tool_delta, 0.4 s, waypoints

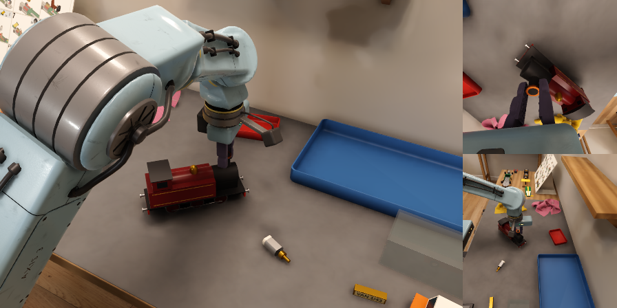R -4 463 576, 0 100 0, -34 0 -94, 19. Base. Camera 563, 1 62 79, 100 -2 0

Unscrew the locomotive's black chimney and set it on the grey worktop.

R504499500499500456515 B500500500
